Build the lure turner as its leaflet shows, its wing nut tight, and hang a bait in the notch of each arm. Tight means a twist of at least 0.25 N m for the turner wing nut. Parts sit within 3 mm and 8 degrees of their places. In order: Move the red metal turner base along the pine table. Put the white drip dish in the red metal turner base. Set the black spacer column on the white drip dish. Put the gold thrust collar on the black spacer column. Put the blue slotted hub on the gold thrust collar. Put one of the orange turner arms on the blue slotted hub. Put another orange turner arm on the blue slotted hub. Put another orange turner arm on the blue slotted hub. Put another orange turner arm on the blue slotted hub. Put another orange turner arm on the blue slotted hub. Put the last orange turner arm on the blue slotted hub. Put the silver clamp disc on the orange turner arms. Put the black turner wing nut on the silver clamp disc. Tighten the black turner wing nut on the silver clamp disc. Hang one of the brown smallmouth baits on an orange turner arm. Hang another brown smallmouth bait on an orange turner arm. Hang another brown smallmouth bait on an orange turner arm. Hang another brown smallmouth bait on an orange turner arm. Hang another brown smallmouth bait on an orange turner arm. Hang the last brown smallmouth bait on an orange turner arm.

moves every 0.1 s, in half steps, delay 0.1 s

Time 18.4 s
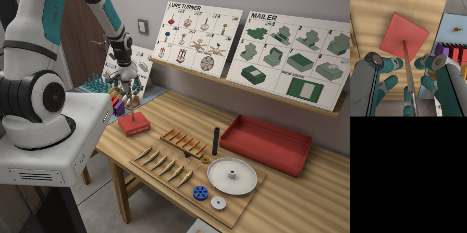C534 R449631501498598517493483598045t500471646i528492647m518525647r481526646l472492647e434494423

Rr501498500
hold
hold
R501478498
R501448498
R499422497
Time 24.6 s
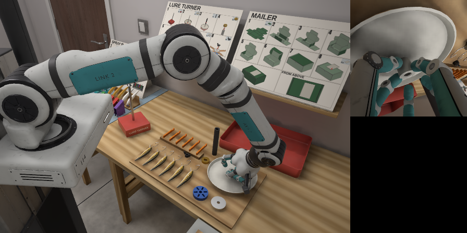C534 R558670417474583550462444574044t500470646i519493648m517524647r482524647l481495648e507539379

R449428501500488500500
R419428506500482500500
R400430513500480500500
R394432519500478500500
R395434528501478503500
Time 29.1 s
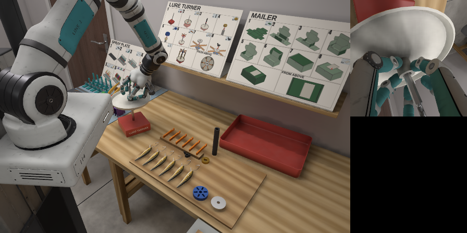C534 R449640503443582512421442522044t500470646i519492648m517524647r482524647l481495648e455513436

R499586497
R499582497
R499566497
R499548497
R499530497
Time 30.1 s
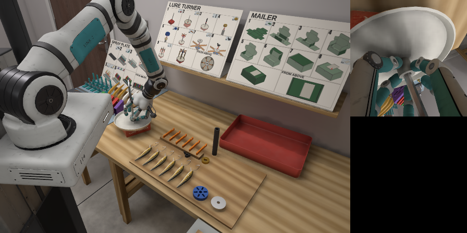C534 R449665503444582512421442522044t500470646i518493648m517524647r482524647l481495648e459529444

hold
hold
R497500497
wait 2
Ri498502499l503500499
R497500497500502500500i499501500l501500500
Ri500499500l501500500
Rt500499500i500499500m501501500r499501500l500499500
Rt500498500i501499499l500499499
Rt500498500m501502500r499502500l500499499
Rt500498500i502499500l500499499
R501494498m500501500
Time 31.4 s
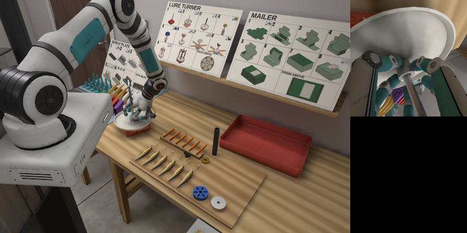C534 R449665502444582513421442523047t500468646i520492648m518526647r482526647l478494648e459529444

R501472498i501500500m500499500r500499500l500499500
R508450496m499498500r501498500
R532446491500498500500t500501500
R559456485t500502500i502500499l499499499
R588456479t500503500i505499499l496498499
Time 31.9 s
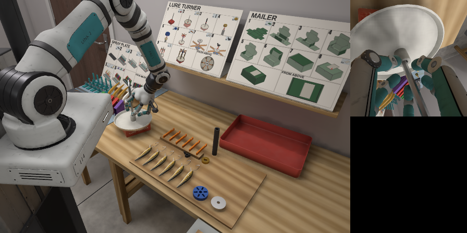C534 R455655501444582512421442522045t500468646i521492647m518524647r482524647l478493648e461523439

R606452474501500498500i507499499l493498499
R612456461499498491500l494498499
R610466448496498484500
R607474439496496478500l499499500
R605480432498496474500
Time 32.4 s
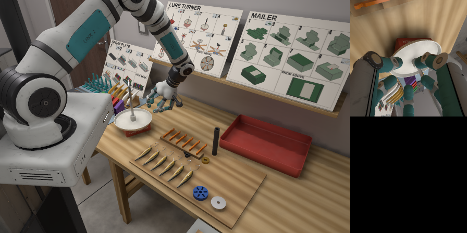C534 R485646489452587511416451522043t500471646i528491646m517524647r482524647l472491647e470517428

R605484432496496472500
R605484432496494472500
R605484432496494474500
R605480432496494474500
R606478434494494471500
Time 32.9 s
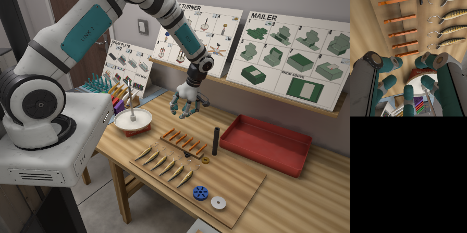C534 R515642471474596506406473519043t500471646i528491647m517524647r482524647l472491647e475511417

R604480434494496471500
R602486433494496473500
R596494433496496474500
R578506443496496478500
R555516456496496484500
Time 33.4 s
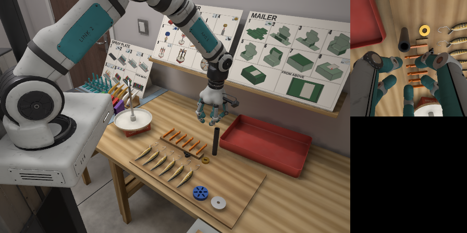C534 R542640453496600501401496516043t500471646i528491647m517524647r482524647l472491647e480510409

R528512477497498491500
hold
R496498499
hold
hold
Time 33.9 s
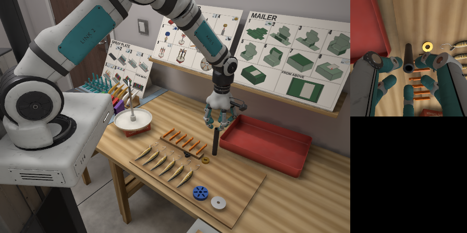C534 R546641450500600500401500515043t500471646i528491647m517524647r482524647l472491647e481511409

hold
R499518497t500503500i497501500m498497500r502497500l504502500
R499538497t500505500i495501500m497496500r503496500l505502500
R499542497m497496500r503496500l505502500
R499532497t500505500i495501500m497495500r503496500l506502500
R497516497t500505500i495502500m497495500r503496500l506502500
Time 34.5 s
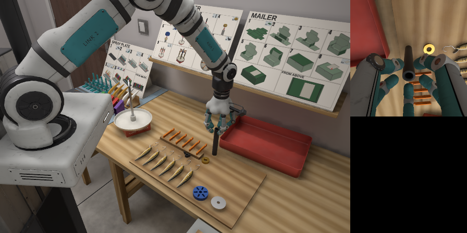C534 R546649450500600500401500515034t500475646i524492647m515521647r485520647l477492647e484515411

R497504497t500505500i495502500m497495500r503496500l506502500
Rt500505500i495502500m496495500r503496500l506502500
Rt500505500i495502500m496495500r503496500l506502499
Rt500505500i495502500m496495500r503495500l506502499
Rt500505500i497501500m499499499r504495500l502500499
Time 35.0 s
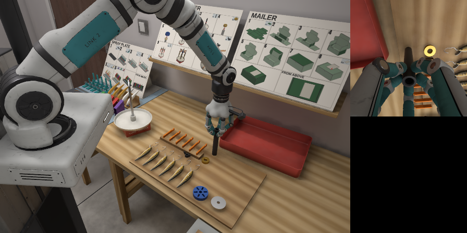C534 R546650450500600500401500515020t500483647i518494647m511514648r489515647l484495648e484516411

Rt500503498i495502497m496494496r503496497l506502497
Rt500509494i486504491m490487490r509489491l515505491
Rt500514491i479507486m486480486r513483486l522507486
R499494497t500515490i478507485m485480484r514482485l524507484
R497474497t500515491i479508486m486480485
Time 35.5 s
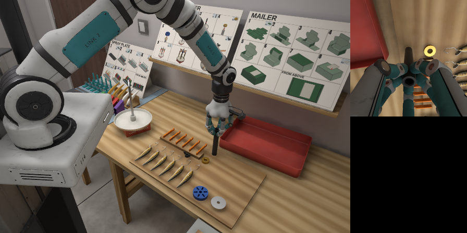C534 R546650450500600500401500515016t500485646i515494646m510513647r490513646l485496647e484516411

R494452498i480508487r514483486
R486436506500496500500t500514492l523506485
R471428514500492500500
R443426528500486500500
R416426541500480500500
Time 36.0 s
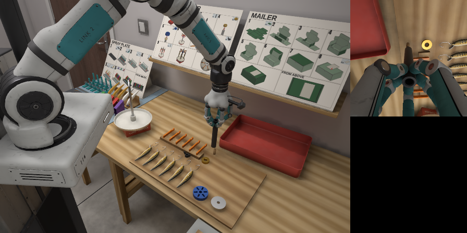C534 R542636452500600500401500511016t500485646i515494646m510513647r490513646l485496647e476505409

R401430549500476500500
R396434552500474500500
R394436551499474502500i480509487m485481485
R394438551499474502500
R396436552499474502500
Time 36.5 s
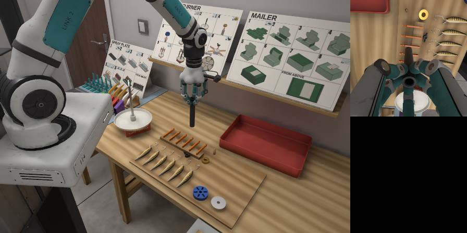C534 R515618466501600500401501488016t500485646i515494646m510513647r490513646l485496647e457492408

R396434552499474502500
R398432552501474503500
R398430552501474503500
R399430550499476502500
R399430550500476500500
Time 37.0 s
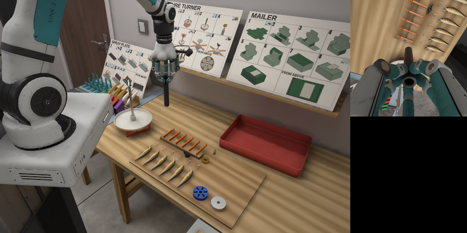C534 R488601481500600500406500465016t500485646i515494646m510513647r490513646l485496647e441485405

R398432552500474500500i480510487l523505485
R398436552499474502500
R397446554501474503500
R398458552501476503500
R414474542499480502500
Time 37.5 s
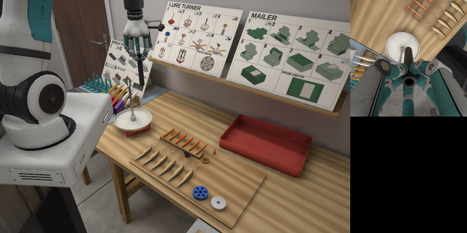C534 R460585496501600500417500444016t500485646i515495646m509513647r490513646l486495647e432484406

R436486531499486502500
R466494517501492503500
hold
hold
Rr515484487
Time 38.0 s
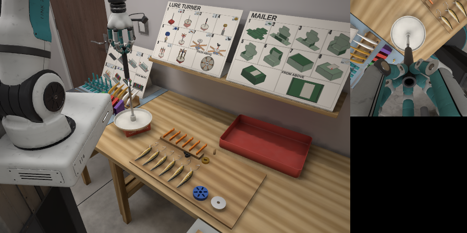C534 R448582502500600500423500436016t500485646i515495646m509513647r490513646l486495647e430484408

hold
hold
hold
R503498497
hold
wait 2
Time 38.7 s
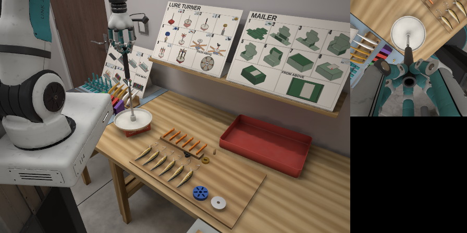C534 R449582502499600500423499436016t500485646i515495646m509513647r490513646l486495647e430484408

R500508500498500499500
R500516500
R500518500i481510487m487480485r516484486
R499518497
R499526496500500500500
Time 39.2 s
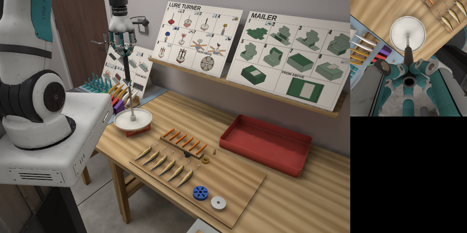C534 R449586503500600499423499436016t500485646i516495646m510513647r490513646l486495646e430486410

R499534496
R501534498
R501528498
R501528498
R501534496
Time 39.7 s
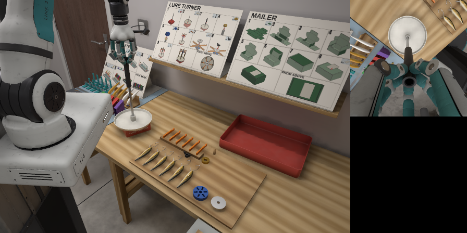C534 R449595503500600499423499436016t500485646i516495646m510513647r490513646l486495646e431487413

R499552496
R499570497
R501582498
R501584498
R501584496
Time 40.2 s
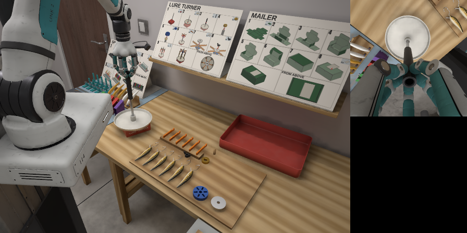C534 R449614503500600498423499436016t500485646i516495646m510513647r490513646l486495646e432493422

R499582496
R499574496
R499564496
R499544496
R499524496
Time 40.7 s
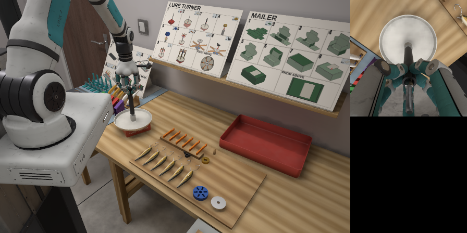C534 R449633503500600498423499436016t500485646i516495646m510513647r490513646l486495646e434500430

R499508496i481511487m486481486l523504485
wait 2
Rt500510495i490506494m491488492r511490492l512501494
Rt500490504i510500503m501502501r500504501l490494504
Rt500460508i555485506m519527506r480530507l450483506
Rt500437504i586473491m536550504r467546506l418474494
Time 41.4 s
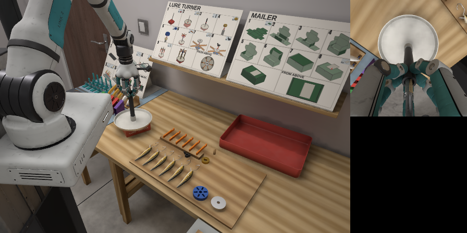C534 R449634503500600499423499436021t500480648i521494648m511514647r490515647l481492649e434501431

Rt500445498i575474484m535549499r465546500l417475480
Rt500467494m525535494r476531495
Rt500483495i517493489m514519494r485520494l477493485
Ri512496491r492512495l492497493
Rt500495498i509497492r496506497l495498495
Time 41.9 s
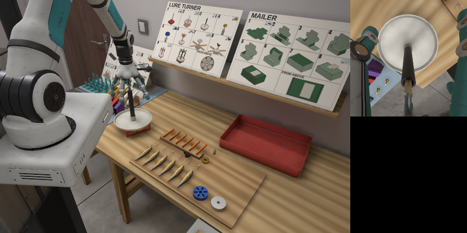C534 R449634502500600499423499436157t500413648i605466635m551571648r450569649l391465633e434500431

Rt500497499m501501499
R501482498t500508500i503499497m498497500r501498500
R501452498t500512500m496495500r503495500
R501424498t500512500m495493500r505492500
R499406497t500508499m494492499r506492499
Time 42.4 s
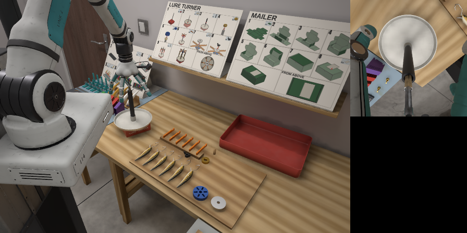C534 R449628503500600499423499436150t500420647i613463629m550568647r450568647l387463629e434496426

R504418489500506500500t500506499m494492499r506492499
R510450474498516499500t500505500m494492500r506492500
R525488451498532499500t500505500m494492500r506491500
R543514429500552500500t500505500m494491500r507491500
R558530415500568500500t500506500m493491500r507491500
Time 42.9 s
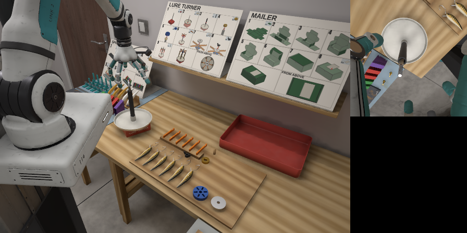C534 R453615495500600499413499451122t500429647i613463629m540556647r460555646l387463629e434489416

R566540414500578500500t500507500m493491500r507491500
R573548420501582498500t500508500m493491500r507491500
R579552428499582497500t500508500m493490500r507490500
R582554437499582497500t500508500m493490500r507490500
R584556444499582497500t500508500m493490500r507490500
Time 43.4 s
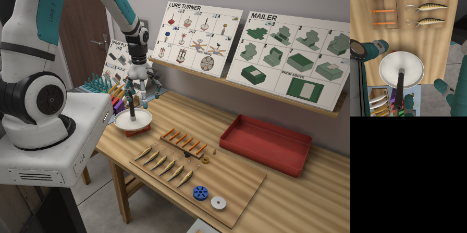C534 R472627474499600499403500523092t500441647i613463629m530542647r470541646l387463629e444490413

R586556451501584498500t500509500m493491500r507491500
R588556458501584498500t500510500m497495500r504495500
R590558461501584498500t500510500m497495500r503496500
R590558459499582497500t500511500m498496500r502497500
R589556456499582497500m499499500r500499500
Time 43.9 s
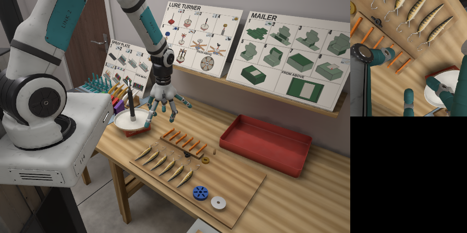C534 R496643462499600499448500586065t500455647i613463629m523531647r478531646l387463629e461499416

R586556453501584498500t500507498i498501502m495493498r505493498l502501502
R585556449501584498500t500501500i500500501m499499500r501499500l500500501
R584554444501584498500t500501500
R580552443501582498500t500509498i497501502m496494498r504495498l503501502
R578550443501582498500t500500501i499500500m501501500r499501500l500501500
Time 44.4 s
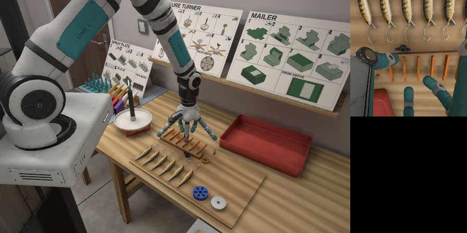C534 R520659449499600500524500597055t500463646i613464629m520528646r480528646l388463630e479511414

R572546451499572497500t500500501i502499498l497499497
R557538463499558497500i504499496l498499498
R536524478501538498500l497499497
R514508490501516498500i503499497r499501501l497499497
R501498496i502499498
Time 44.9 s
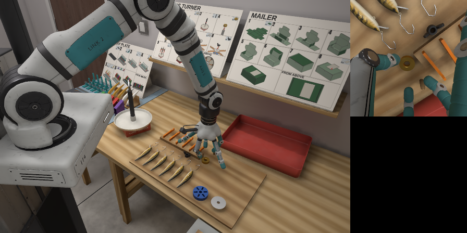C534 R535669439499600500570500571055t500464647i610465632m521528646r479529646l391464632e488520410

hold
Ri503499497
Rl497499497
hold
R496498499i503499497
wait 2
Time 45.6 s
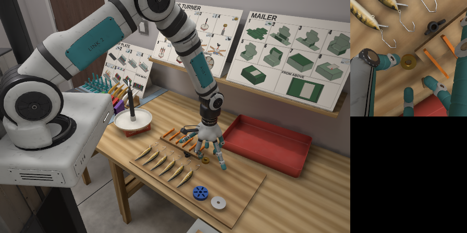C534 R535669439500600500570500571056t500464647i611464631m521529646r479529647l389464631e488520410

hold
R497520497t500504500i502499498m498498500r502497500l499499498
R497542497t500505500m497497500r503496500
R497548497t500505500m497497500r503495500
R498540499t500505500i501500499m497496500r503495500
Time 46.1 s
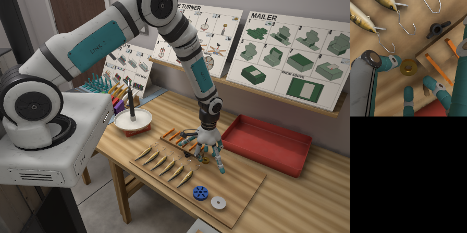C534 R535676439500600500570500571048t500469647i613463629m519526646r481526647l391464633e490525412

R498522499t500505500m498496500r503495500
Rt500505500m498496500r504496500l496499496
R497498497t500505500m498496500r504496500
Rt500505500m497496500r504496500
R499498497t500505500m497496500r503495500
